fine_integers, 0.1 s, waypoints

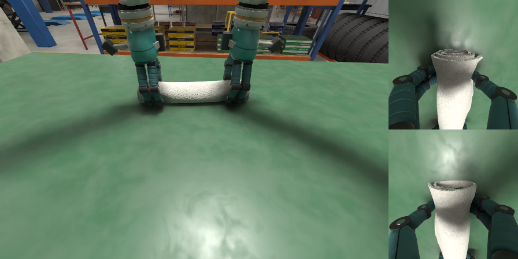R 556 -95 842, 6 7 -100, -100 -7 -7, 60, tips 0 -42 145, 12 37 147, -12 34 147. L 547 97 841, 7 -5 -100, 100 4 7, 60, tips 0 42 146, 12 -35 146, -12 -35 147. Base. Head 0 43. Camera 191 0 1039, 73 0 -68, 0 -100 0
55644,-9547,84206,-22280,20825,2,6009,0,-4167,14547,1151,3656,14659,-1152,3449,14651,54699,9739,84136,21195,21997,141,5951,0,4191,14563,1152,-3483,14641,-1151,-3458,14661,0,0,0,-4,7491

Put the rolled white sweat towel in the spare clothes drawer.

55595,-9620,84255,-22276,20833,-5,5424,0,-3828,14547,1152,3286,14658,-1151,3079,14649,54704,9678,84127,21194,21999,144,5365,0,3849,14563,1152,-3117,14639,-1151,-3088,14659,-5,-2,-1,-3,7488
